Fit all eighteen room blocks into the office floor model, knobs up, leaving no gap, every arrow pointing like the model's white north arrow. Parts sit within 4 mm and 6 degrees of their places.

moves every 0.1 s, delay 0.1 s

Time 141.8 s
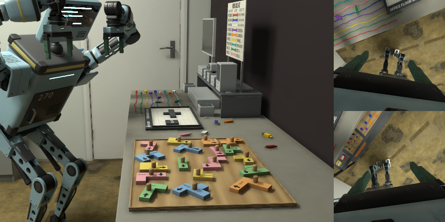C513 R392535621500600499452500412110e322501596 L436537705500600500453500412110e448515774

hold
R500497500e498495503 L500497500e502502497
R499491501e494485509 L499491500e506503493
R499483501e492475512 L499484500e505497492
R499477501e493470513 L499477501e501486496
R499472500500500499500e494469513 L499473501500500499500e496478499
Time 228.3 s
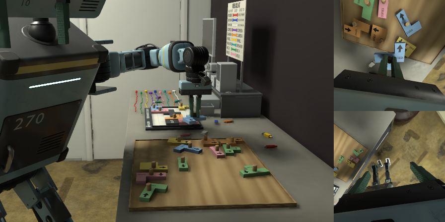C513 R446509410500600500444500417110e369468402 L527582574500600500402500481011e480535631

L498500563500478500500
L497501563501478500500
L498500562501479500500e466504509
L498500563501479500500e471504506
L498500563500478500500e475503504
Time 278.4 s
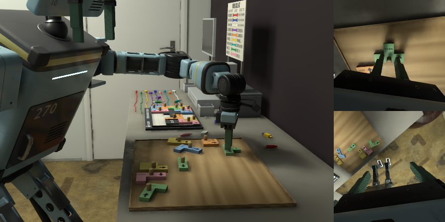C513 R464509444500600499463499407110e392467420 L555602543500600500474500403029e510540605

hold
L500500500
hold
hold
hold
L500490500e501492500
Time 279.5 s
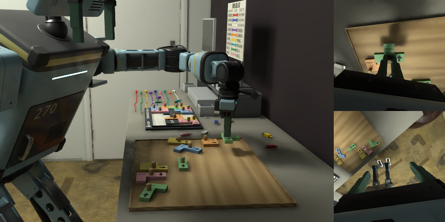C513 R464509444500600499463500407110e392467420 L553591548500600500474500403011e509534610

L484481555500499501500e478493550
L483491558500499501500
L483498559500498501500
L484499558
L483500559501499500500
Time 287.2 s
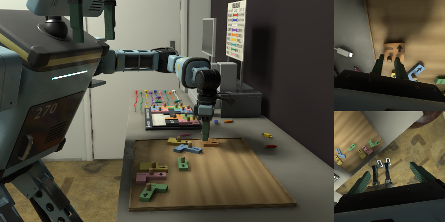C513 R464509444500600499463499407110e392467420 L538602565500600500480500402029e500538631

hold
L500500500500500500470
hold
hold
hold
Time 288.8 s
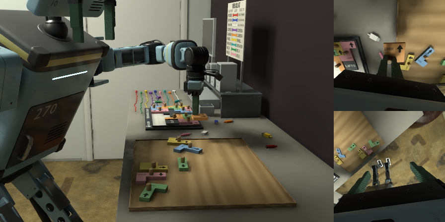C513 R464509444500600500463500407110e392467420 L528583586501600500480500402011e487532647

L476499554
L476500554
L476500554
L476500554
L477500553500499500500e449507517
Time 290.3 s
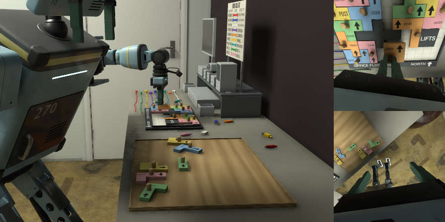C513 R464509444500600499463499407110e392467420 L494592658500600500482500402011e418539669

hold
hold
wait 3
L500504500
L499510500499500500500e498506500
L499513501
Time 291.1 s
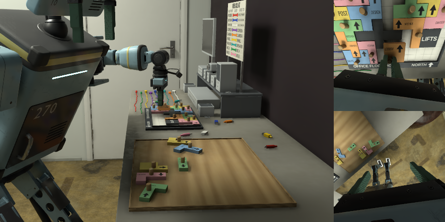C513 R464509444500600499463499407110e392467420 L494593657500600500482500402011e418539669

L500513501
L500511500
L500508500
L501507500
L501506500
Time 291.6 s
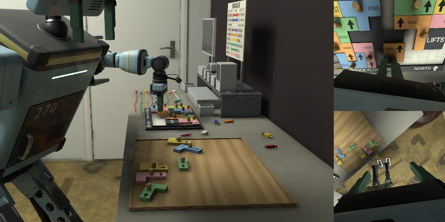C513 R464509444500600499463499407110e392467420 L494599658500600499482499402011e418540669

L501505500
L501504501
hold
hold
hold
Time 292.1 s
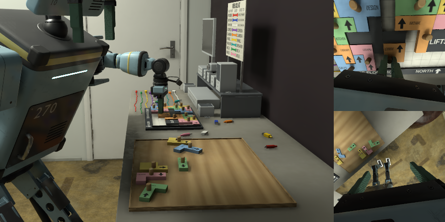C513 R464509444500600499463499407110e392467420 L494602658500600499482499402011e418540669

L499500500500500500510
L499500500500500500507
L500500500
hold
hold
hold
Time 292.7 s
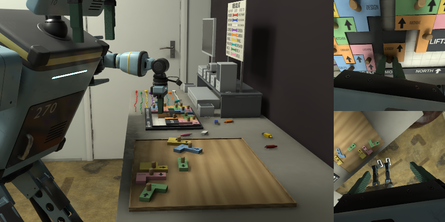C513 R464509444500600499463499407110e392467420 L494602658501600499482499402018e418540669

L500490500
L501479498500500500511
L505472487500501500500e507501500
L509468475500502500500
L514468461500504500500
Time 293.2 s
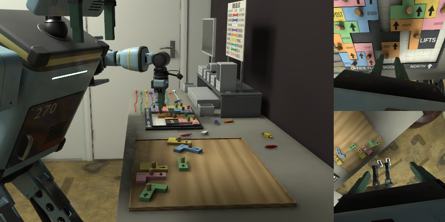C513 R464509444500600499463499407110e392467420 L496592654501600499481499402029e419540670

L518473452500507500500
L520483446500509501500
L521492443500510501500e550496497
L521498442500510500500e553497492
L520500442500510500500
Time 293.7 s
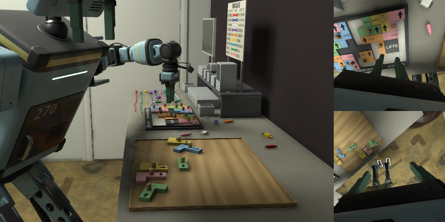C513 R464509444500600499463499407110e392467420 L506582627500600500467500406029e440537670

L518501441500511500500
L516500440499511500500
L511500440499510500500
L506500440500510500500
L502500438500510500500e549493467
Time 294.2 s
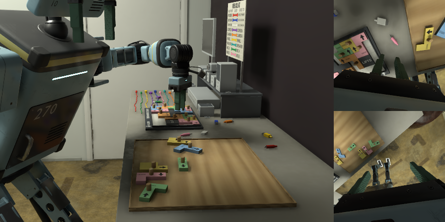C513 R465509444500600499463499407110e392467420 L515582595500600500449500414029e469533660

L500500438499510500500e545492463
L498500439499511500500e542493460
L497501439500511500500e541496453
L498500438500510499500e538495449
L498500438499510500500e533495446
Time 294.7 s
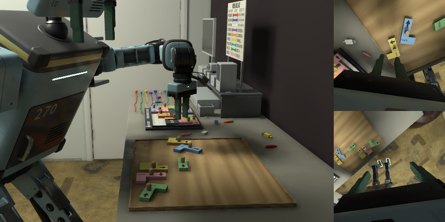C513 R464509444500600499463499407110e392468420 L515582562500600500433500426029e494530639

L497500439499510500500e528497444
L497500438499511500500e524498441
L497506440500511500500e519501441
L498510442500510500500e514504442
L498516448499509499500e508506450
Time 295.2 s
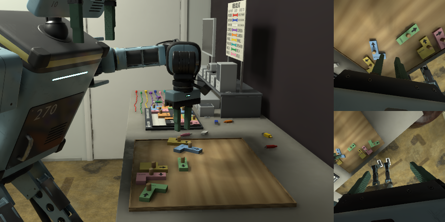C513 R465509444500600499463499407110e392468420 L515584528499600501420500440029e510529608

L498521458499508499500
L499520471499505500500
L499520484
L501510493500501500500
hold
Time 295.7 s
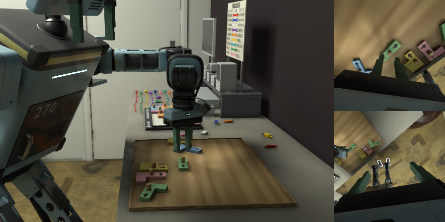C513 R465509444500600499463499407110e392467420 L514593511499600500415500448029e512534588

hold
hold
hold
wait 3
L501507499
L501514499
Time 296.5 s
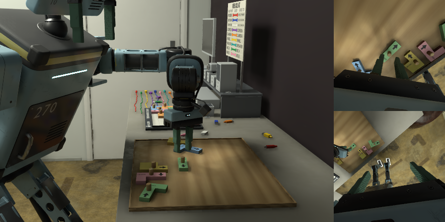C513 R464509444500600499463499407110e392467420 L515594511500600500414500448029e512534587

L500518499
L500518500
L500514500
L500508500
L500503500
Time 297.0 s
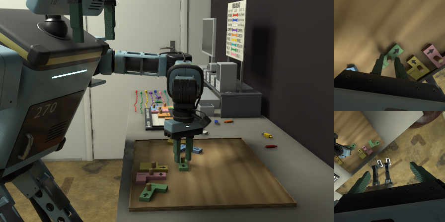C513 R464509444500600499463499407110e392467420 L515602511500600500414500449029e512538587

hold
hold
L501500500500500500470
hold
L500500500
hold
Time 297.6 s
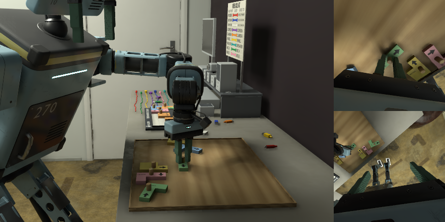C513 R464509444500600499463499407110e392467420 L515603511500600500414500449014e512539587

hold
hold
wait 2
L500490500
L500479502e501486503
L501470511500499500500
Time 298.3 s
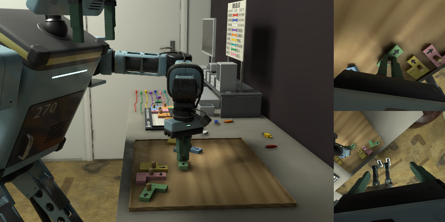C513 R465509444500600499463499407110e392467420 L515600511500600500414500449011e512538587

L501467522500496500500
L503467536500490500500
L503472549500484500500
L503481556500478500500e489488556
L503491560501473500500
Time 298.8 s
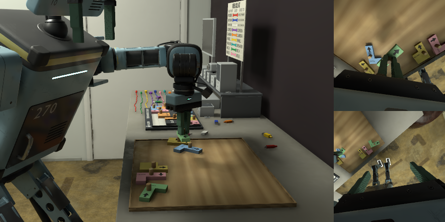C513 R465509444500600500463500407110e392467420 L516584529500600499425500434011e511530603

L503497561501471501500
L504499560500471500500
L504500560501471500500
L503500560501471500500
L503500561501471500500
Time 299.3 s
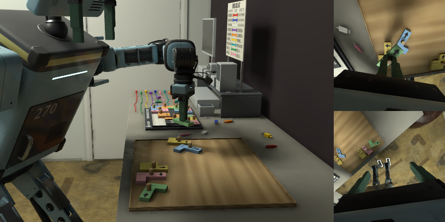C513 R464509444500600500463500407110e392467420 L517582562500600500470500405011e499530633

L504500560500472500500
L504500561500472500500
L503501561501471500500
L503502560501471500500
L504505558500473500500
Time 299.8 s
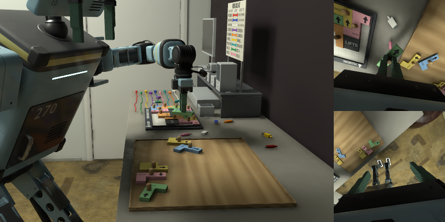C513 R464509444500600500463500407110e392467420 L517583595500600500524500403011e476533656

L503512550500476500500
L502519541501481500500
L502520527501488500500
L501518514500495500500e492504503
Re500502501 L500511505e497505501
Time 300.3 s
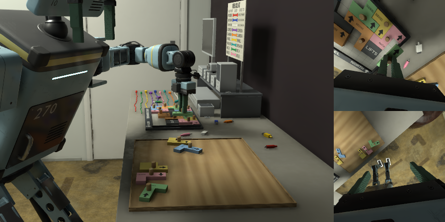C513 R464509444500600499463499407110e392467420 L518590617500600500556500417011e459534665

hold
hold
hold
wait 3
L501504501500499500500
L501509502
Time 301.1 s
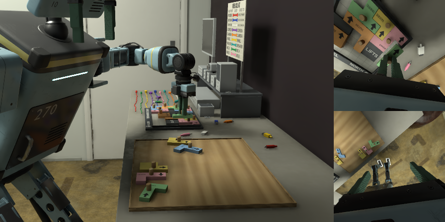C513 R464509444500600499463499407110e392468420 L518592617500600500556500417011e458535665

L501511501
L500511500500500499500
L500507500
L500503500
L500501500
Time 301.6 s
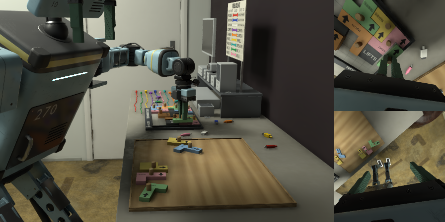C513 R465509444500600499463499407110e392468420 L519597618501600500556500417011e458536665

hold
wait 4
L500501500
hold
L500503500
L500506500
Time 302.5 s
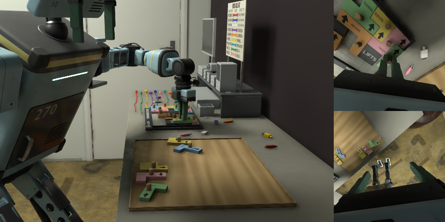C513 R464509444500600499463499407110e392468420 L519598618501600500556500417011e458536665

L500507500
L500506500
L500505500
L500504500
hold
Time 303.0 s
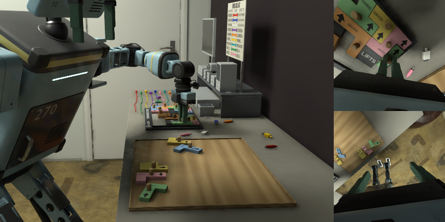C513 R464509444500600499463499407110e392468420 L519601618501600500556500417011e459536665

hold
hold
L500500500500500501510
L500500500500500501506
L501500500500500500500
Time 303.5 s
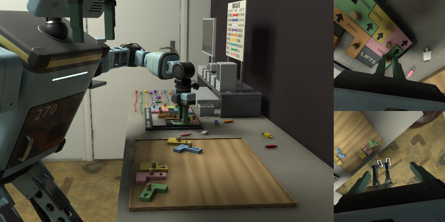C513 R464509444500600499463499407110e392468420 L519601618500600500556500417021e459536665

hold
L500500500
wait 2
L500490500
L500479498500500500512
L500471485500503500500
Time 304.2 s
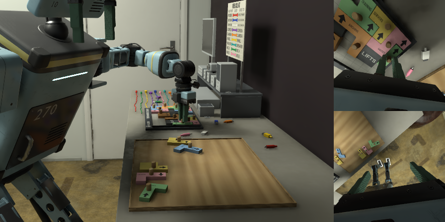C513 R465509444500600499463499407110e392468420 L519598618500600500556500417017e459536665

L501468470500505500500
L502469456500507500500
L502473448500508500500e539493479
L501483441500508501500e544490473
L501493438500508501500e546490467
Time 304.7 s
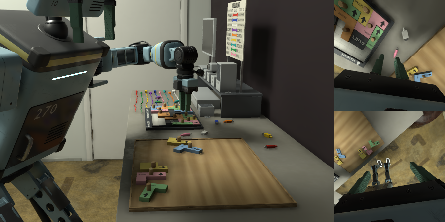C513 R464508444500600499463499407110e392467420 L520583597501600500547500412029e471534659

L502500436500508500500e546493462
L502501438500508500500e543494457
L502504438499509500500e539496455
L502509439499509500500e535499453
L501517447500508500500e528502457
